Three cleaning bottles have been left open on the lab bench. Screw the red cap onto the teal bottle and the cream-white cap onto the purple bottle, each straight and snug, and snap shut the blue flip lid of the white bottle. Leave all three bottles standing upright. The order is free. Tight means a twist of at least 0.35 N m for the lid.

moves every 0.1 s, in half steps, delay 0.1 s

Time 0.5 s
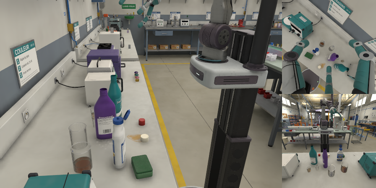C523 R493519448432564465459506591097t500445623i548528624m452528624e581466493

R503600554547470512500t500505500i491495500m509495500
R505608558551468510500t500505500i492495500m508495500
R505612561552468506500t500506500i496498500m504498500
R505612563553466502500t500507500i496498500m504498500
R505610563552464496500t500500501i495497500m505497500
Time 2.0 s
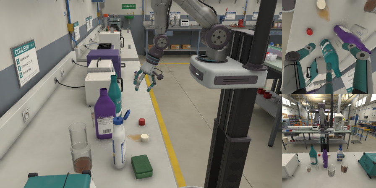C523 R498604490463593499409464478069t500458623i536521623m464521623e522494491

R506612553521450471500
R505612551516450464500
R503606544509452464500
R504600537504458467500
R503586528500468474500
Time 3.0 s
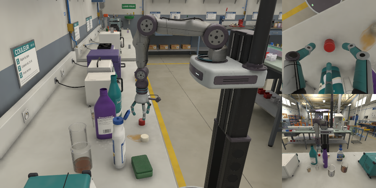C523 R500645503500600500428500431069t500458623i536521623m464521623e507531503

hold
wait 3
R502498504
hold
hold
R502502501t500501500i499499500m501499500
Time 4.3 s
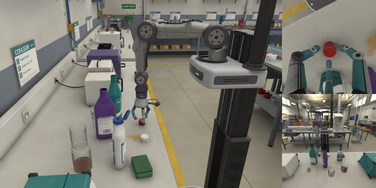C523 R499653504500600500428500431043t500472623i525514624m475514624e506539503

Rt500507498i489494496m511494496
R502500501t500504500i496497499m504498499
Rt500509496i487493494m512493494
Rt500520491i476486486m523486487
Rt500529483i465480473m534480474
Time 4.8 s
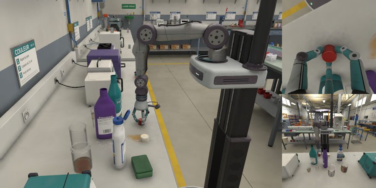C523 R499654504500600500428500431030t500479622i519511623m482511622e506540503

hold
Rt500527484m532482475
Rt500525485i467481475m531482477
Rt500525486i467481476m530483478
R502498501t500526485i466480474m531482476
R500486503500496500500t500526484i465480472m532482475
R500470503500490500500
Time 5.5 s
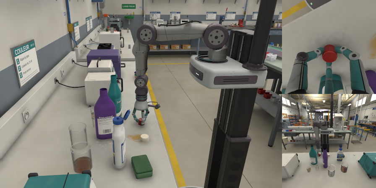C523 R499654504500600500428500431028t500480622i519511623m483510622e506539503

R497444503500476500500
R496420502500458500500
R492398504500440500500
R486384504498426499500
R478378508498418499500
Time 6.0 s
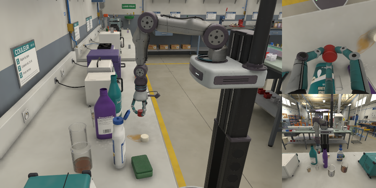C523 R498635504499600500455500410028t500480622i519511623m483510622e509519503

R472380509498414499500
R466382511498414499500
R460384511500414500500
R450386514500414500500
R442392515500414500500
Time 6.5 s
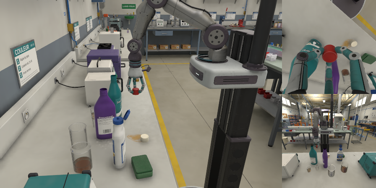C523 R489605506499600500528500404028t500480622i519511623m483510622e520497502

R434402518498416499500
R428416519498420499500
R425438519500430500500
R428460519500444500500
R441484516500462500500
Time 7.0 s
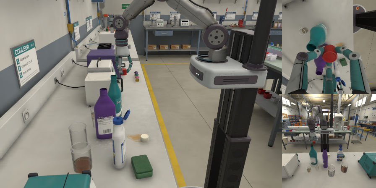C523 R472584510500600500582500443028t500481622i519511623m483510622e519498503

R456500513499476502500i465479472m533483475
R472506509500488503500i465479472m533483475
R485506506i465479472m533483475
Ri465479472m533483475
Ri465479472m533483475
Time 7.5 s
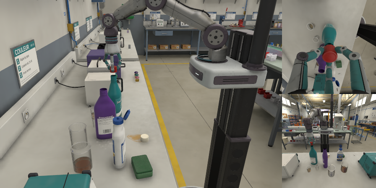C523 R463584512500600500590500457028t500481622i519511623m483510622e515505504

Ri465479472m533483475
Rm533483475
Rm533483475
R503504500m533483475
R504508498m533483475
R504514498m533483475
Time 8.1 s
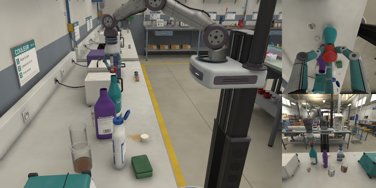C523 R463585512500600500590500456028t500481622i519511623m483510622e515505503

R503520500m533483475
R502536501m533483475
R502546501m533483475
R502540501m533484475
R502522501i465479471m533484475
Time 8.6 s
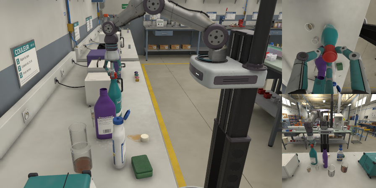C523 R463594512500600500590500456028t500481622i519511623m483510622e513510504

R503510503i465479471m533484475
R503510503500502500500i466479472m533484475
R502510501500522500500i466479473m533484476
R500510503500546500500i466479473m533484475
R500510503500576500500i466479473m533484476
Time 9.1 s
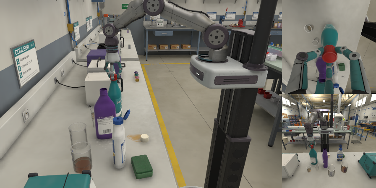C523 R463594512499600500582501443028t500481621i519511622m483510622e513510504

R500512503500600500500t501526485i466479473m533484476
R500512503500612497500t501526485i466479473m533484476
R500512503500614497500t501526485i466479473m533484476
R500512503500614500500t501526485i466479473m533484476
R502512504500614500500t501526485i466479473m533484476
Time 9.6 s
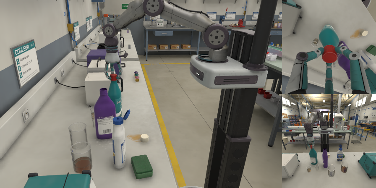C523 R463595512499600500504500400028t500481622i519511622m483510622e513510504

R502512504500614500500t501526485i466479473m533484476
R500512503500614500500t501526485i466479473m533484476
R502514501500614500500t501526485i466479473m533484476
R502514501500614497500t501526485i466479473m533484476
R502514501500614497500t501526485i466479473m533484476
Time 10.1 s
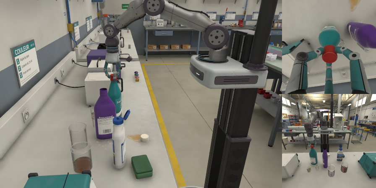C523 R463595512499600500419500442028t500481621i519511622m482510622e513510504

R500514503500614500500m533481474
R502514501500614500500
R502514501500614500500
R502514501500612497500
R502514501500612497500
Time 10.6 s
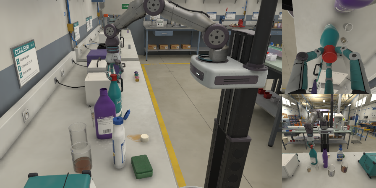C523 R464595512499600500406499535028t500481621i519511622m483510622e513510504

R500516500500614500500
R500516500500614500500
R502516501498614499500
R499516502500606497500
R499516502500570497500
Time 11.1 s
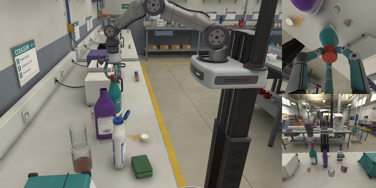C523 R464595512499600500476500597028t500481622i519511622m483510622e513510504

hold
hold
hold
R500516503500524500500
R500518503500544500500
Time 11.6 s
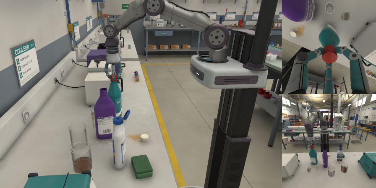C523 R464595512499600500494500600028t500481622i519511622m483510622e513510504

R502518501500550497500
R499520502500548497500
R499534502500562497500
R499546502500578497500
R499548502500586497500
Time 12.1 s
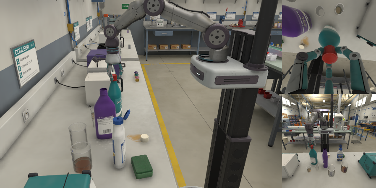C523 R464596511498600500543500590027t500481621i519511621m483510621e512511504

R497542503500580497500
R496522502500558497500i465480475m531482477
R499510502498532496500
R499508502
R502510501500506497500
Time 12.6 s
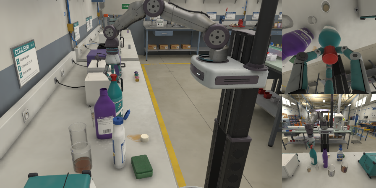C523 R463596511499600500575500566028t500481621i520512622m483510621e512511504

R503510503
hold
Rt500520490i472484483m525485484
R500502503t500507497i489494496m510494496
R500496503t500499500i501500500m499500500
R500494503t500497500i502501500m498501500
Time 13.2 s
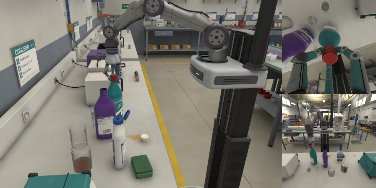C523 R463596511500600500576500565029t500480622i521512622m483510622e513510504

R503490503t500496500i504502500m496502500
R503484503t500482500i515509500m484509500
R504480501500498503500t500478501i517510500m478513500
R508470496502488507500t500483501i513507501m484509501
R514460489503476513500
